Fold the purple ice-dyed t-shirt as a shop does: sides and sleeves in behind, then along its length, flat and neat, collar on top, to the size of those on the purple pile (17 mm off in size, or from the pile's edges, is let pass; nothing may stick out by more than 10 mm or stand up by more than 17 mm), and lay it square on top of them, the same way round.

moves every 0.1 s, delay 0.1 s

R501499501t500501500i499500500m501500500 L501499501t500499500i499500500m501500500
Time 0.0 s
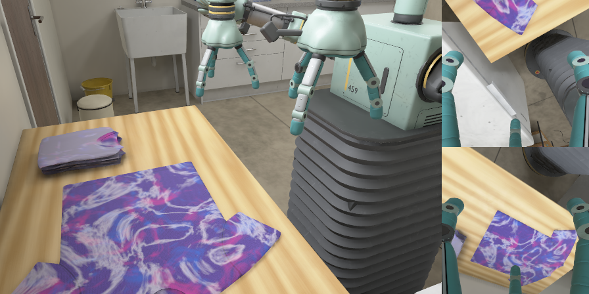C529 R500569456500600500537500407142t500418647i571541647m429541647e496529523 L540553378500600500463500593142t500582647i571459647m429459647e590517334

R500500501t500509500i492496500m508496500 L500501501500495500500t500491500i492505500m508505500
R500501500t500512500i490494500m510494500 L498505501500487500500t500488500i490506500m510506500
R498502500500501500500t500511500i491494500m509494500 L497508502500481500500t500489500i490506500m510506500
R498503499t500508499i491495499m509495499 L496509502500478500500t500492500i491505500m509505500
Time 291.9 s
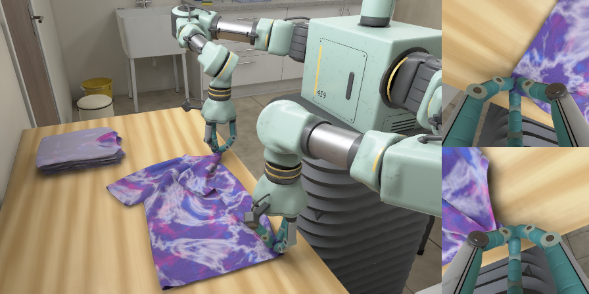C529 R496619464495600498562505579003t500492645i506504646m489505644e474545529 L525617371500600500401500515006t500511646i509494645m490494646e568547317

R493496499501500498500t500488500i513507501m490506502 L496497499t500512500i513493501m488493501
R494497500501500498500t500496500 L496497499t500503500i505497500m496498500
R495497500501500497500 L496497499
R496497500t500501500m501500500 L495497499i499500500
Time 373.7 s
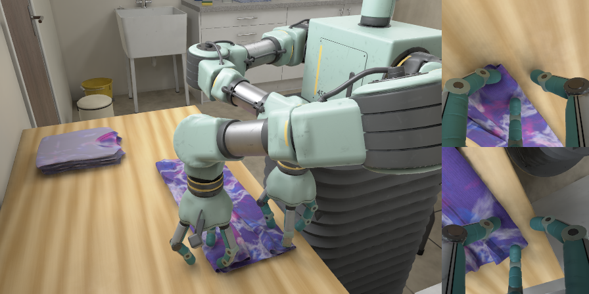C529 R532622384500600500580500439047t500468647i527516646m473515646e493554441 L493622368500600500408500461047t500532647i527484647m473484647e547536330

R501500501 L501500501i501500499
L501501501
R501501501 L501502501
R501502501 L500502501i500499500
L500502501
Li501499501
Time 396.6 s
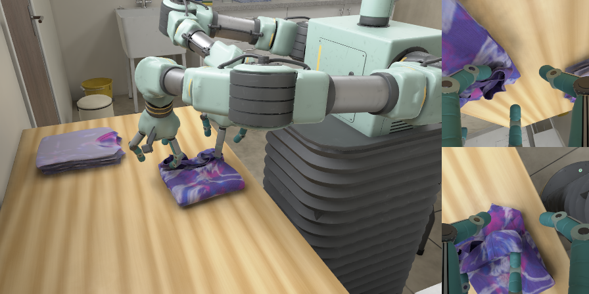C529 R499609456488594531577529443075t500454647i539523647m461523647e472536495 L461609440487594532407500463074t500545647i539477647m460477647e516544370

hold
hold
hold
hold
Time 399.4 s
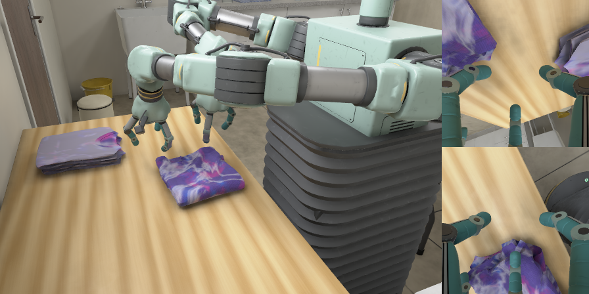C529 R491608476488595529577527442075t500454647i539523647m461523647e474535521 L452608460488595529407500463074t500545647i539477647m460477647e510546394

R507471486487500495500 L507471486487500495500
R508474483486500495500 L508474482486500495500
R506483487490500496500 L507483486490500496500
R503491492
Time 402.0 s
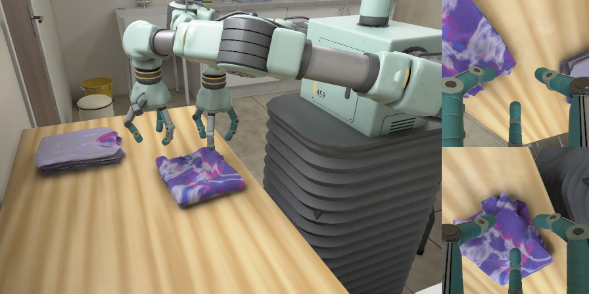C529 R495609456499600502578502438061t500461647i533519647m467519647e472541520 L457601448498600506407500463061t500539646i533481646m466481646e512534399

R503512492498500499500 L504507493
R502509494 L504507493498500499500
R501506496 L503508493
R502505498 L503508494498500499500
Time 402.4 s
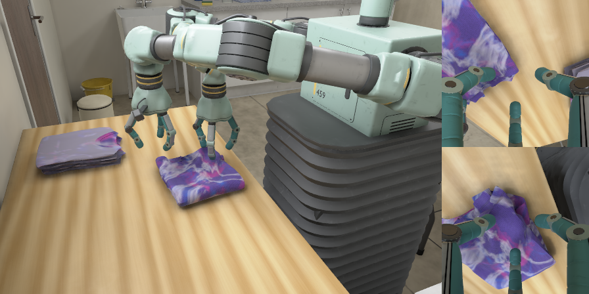C529 R495613453500600500578500438062t500461647i533519647m466519647e471545518 L457604446498600504407500463061t500539646i534480646m466480647e512535398

R503506499 L503508494
R504506500 L503508495499500500500
R504505500 L503507495499499500500
R506504501 L503507495
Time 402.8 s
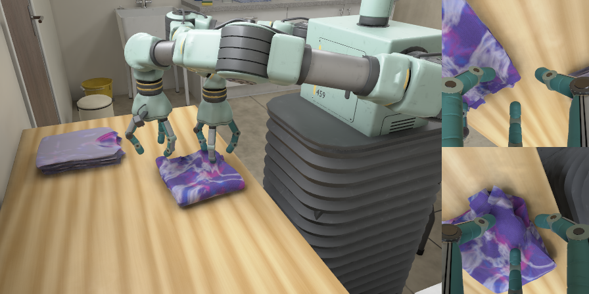C529 R496616453500600500579500438062t500461647i533519647m466519647e471547518 L458607444499600502407500463061t500539646i534480646m466480647e512536397

R507503502 L503506495499500500500
R508502502 L503506496499500500500
R509502502 L503505496
R509501502 L502505497499500499500
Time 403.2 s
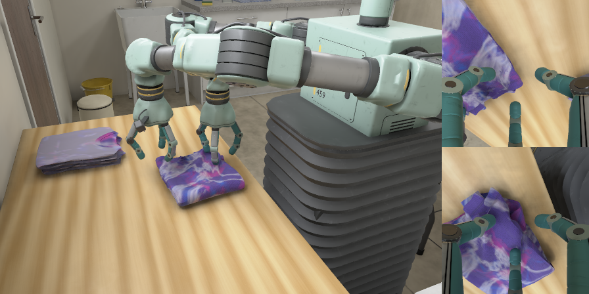C529 R498617454500600500579500438062t500461647i533519647m466519647e471549517 L458610443499600501407500463061t500539646i534480646m466480647e511537396

R510501502 L502504496
R509500502 L502503498
R508500502 L502502498499500500500
R506499502
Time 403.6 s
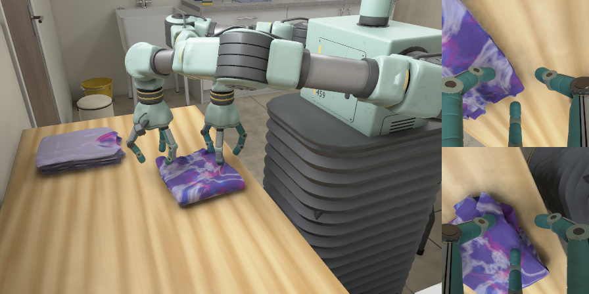C529 R501618455500600500578500438062t500461647i533519647m466519647e471549517 L459612442500600500407500463061t500539646i534480646m466480647e511539396

R505499501 L502500499
hold
L502499499
hold
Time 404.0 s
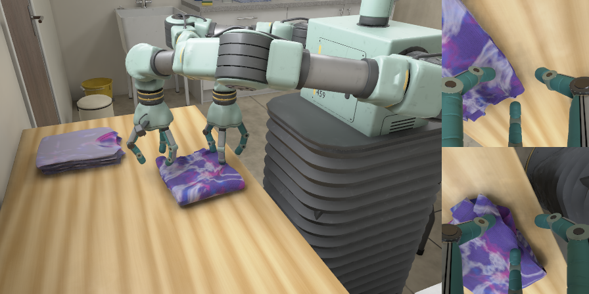C529 R502618455500600500578500438062t500461647i533519647m466519647e471550517 L459613442500600499407500463061t500539646i534480646m466480647e511539397

hold
hold
hold
L501499500
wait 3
L502501499
R501500500 L502503499
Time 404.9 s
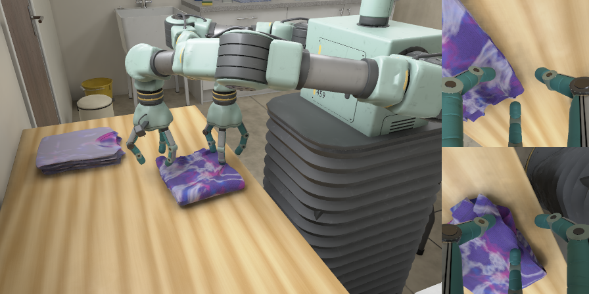C529 R502618455500600500578500438062t500461647i533519647m466519647e471550517 L458613442500600500407500463061t500539646i534480646m466480647e511539397

R501501500 L503506499
R501502500 L503508499
R501502499 L503509498
R502502499 L502510498
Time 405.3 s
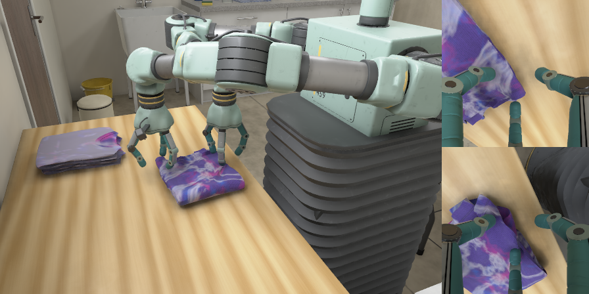C529 R502619455500600500579500438062t500461647i533519647m466519647e471550517 L459615442500600500407500463061t500539646i534480646m466480647e511540396

R502502499 L502509498
R502502500 L502509499
R502502500 L503507499
R502502500 L503506499501501501500
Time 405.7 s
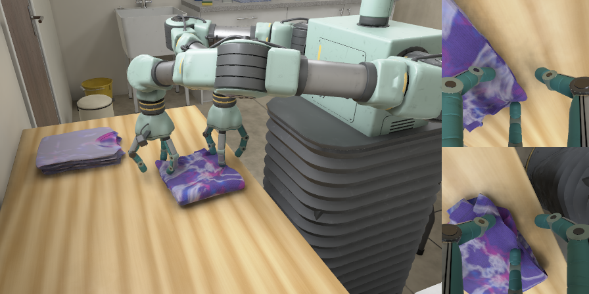C529 R502620455500600500578500438062t500461647i533519647m466519647e471551517 L459619441500600500407500463061t500539646i534480646m466480647e511542396

hold
R501500500500500501500
L501499499500500500500
R501499500
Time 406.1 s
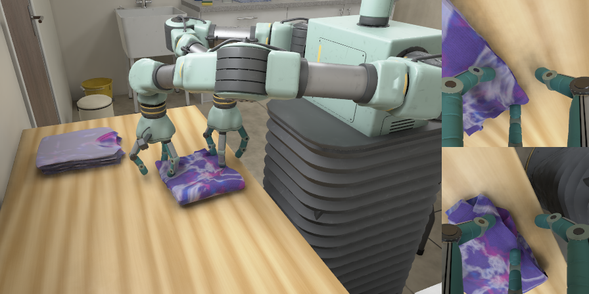C529 R502620455500600500578500438062t500461647i533519647m466519647e471552517 L459620441500600500407500464061t500539646i534480646m466480647e510544395

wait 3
Rm501501499
R501500499 L502500500
R501501499 L502502500
L502503500
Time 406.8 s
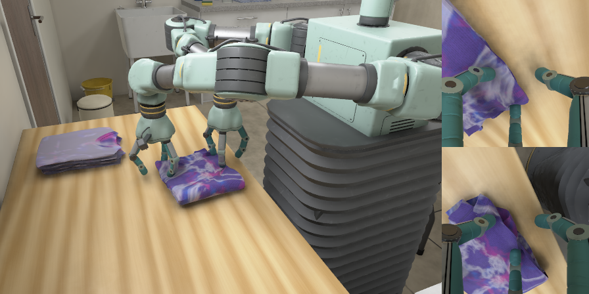C529 R502620455500600499578500438062t500461647i533519647m466520646e471552517 L459620441500600500407500463061t500539646i534480646m466480647e510544395

R502501500 L501503499
R502501500m500500501 L501502499i500500501
hold
R501501500
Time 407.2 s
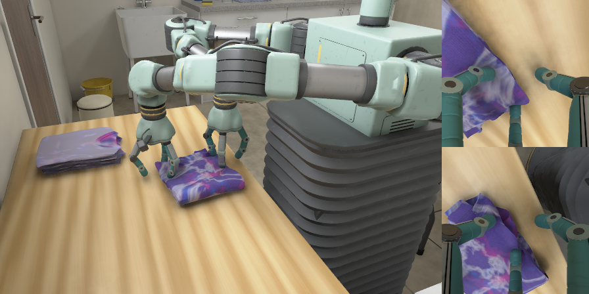C529 R502621455499600499578500438062t500461647i533519647m466520646e471552517 L459622441500600500407500463061t500539646i534480646m466480647e510544395

hold
hold
Li501500501
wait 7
Rm501501501
hold
hold
Lm499500500
hold
R501501500m500500501 Li502499500
L501502499
hold
Li502499501m501500500
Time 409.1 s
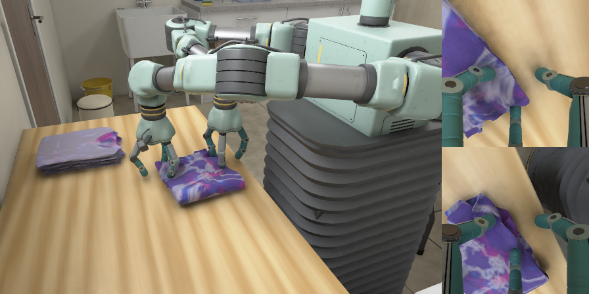C529 R502621455499600499578500438061t500461647i533519647m467519647e471552517 L459622441500600500407500463062t500539646i534480646m465480647e510545396

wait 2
R501502500t500505500i495497500m505497500 L502501499t500496500i497502501m504502500
L502501500
R500501499t500505500 L502501500t500496500i496502500m504502500
R500501500t500505500i495497500m505497500 L502501500t500496500i496502500m504502500
Rt500505500i495497500 L502501500t500496500m504502500
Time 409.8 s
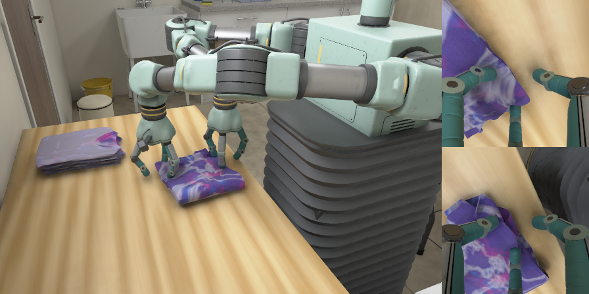C529 R502621455499600499579500438054t500466647i529517647m468518647e471552517 L460622441500600500407500463056t500535646i532482646m469482647e510545396

R500502500t500505500i495497500m505497500 L503501500t500496500i496502500m504502500
R500502500t500505500i495497500m505497500 Lt500496500m504502500
R500501500t500505500i495497500m505496500 L503501501t500496500m504502500
R500501501t500506500i495497500 Lt500496500i496501500m504502500
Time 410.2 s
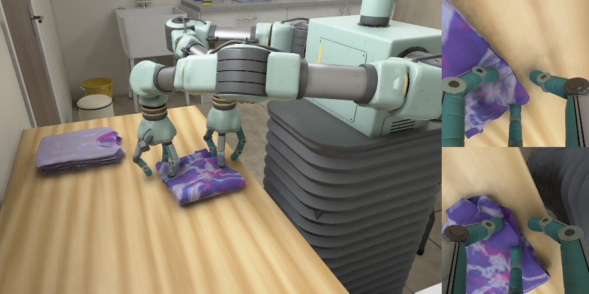C529 R501621454499600499579500438043t500472647i524514647m472518647e471552517 L460622441500600500407500463048t500530646i530484646m472484647e510544395

R500502501t500506500i495497500m504496500 L502501501t500496501i500498501m504502500
R500502500t500506500i495497500m504496500 L502500501t500496501m504502500
R500502500t500506500i495497500m504496500 L503500501t500495500i501498501m505502500
R500501500t500506500i495497500m500499500 Lt500494500m505503500
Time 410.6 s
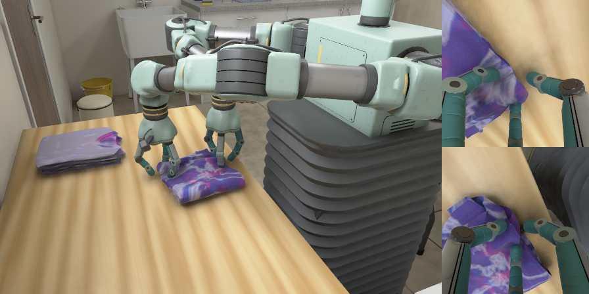C529 R501621454499600499579500438032t500478647i518510647m475516647e471552517 L460622441500600500407500463042t500525647i530484646m476486647e510544395

R499501500t500506500i495497500 L503501500t500494500m505503500
Rt500506499i495497499 L503501500t500495500m505503500
R499502500t500507499i495497499 Lt500494500m505503500
Rt500506499i495497499 L504501501t500494500m505503500
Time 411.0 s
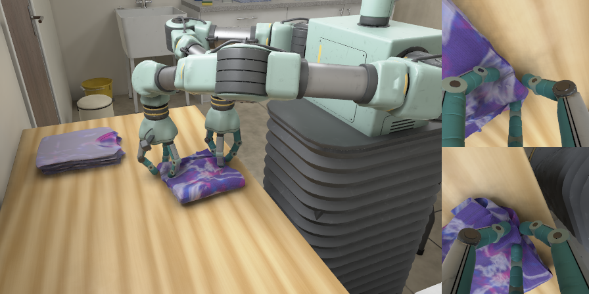C529 R500621454500600499579500438023t500484647i512507647m476517646e471552517 L461622442500600500407500464033t500518647i530485646m480489647e510544395

Rt500506500i496498500 Lt500494500m506503500
R499501500t500506500i496498500m498498501 Lt500494499m506503499
Rt500507500i495497500 L503501500t500494500m506503499
R499501499t500502499i494496499 L503502500t500494500m506503499
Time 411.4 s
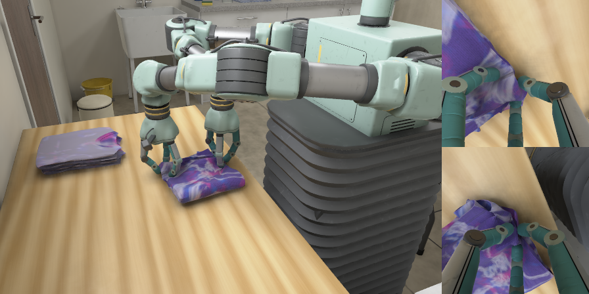C529 R500621454500600499579500438018t500489648i509506647m476517646e471552517 L461622442500600500407500464025t500511647i530485646m485492648e510544395

Ri493495498 Lt500495500m506503500
R500502499i492494498 Lt500494499m506503499
Rt500508497i493495496m502495499 Lt500493499m507504499
R500501500t500517492i482489487m513489494 Lt500495497i495500499m507505496
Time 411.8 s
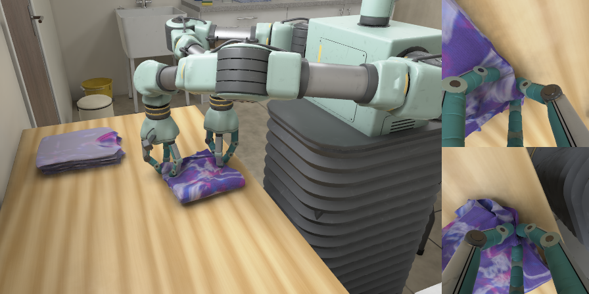C529 R499621454500600499579500438016t500489648i507505649m477517646e471552517 L462622442500600500407500464019t500507648i530485646m489493648e510544395

Rt500525486i473484477m523483488 Lt500486492i483507495m519512488
R501501500t500526483i470480472m525483485 Lt500477485i472513488m529518478
Rt500525484i471479473m518489489 Lt500475483i471514486m532519474
R502500499 L502500499i480511489
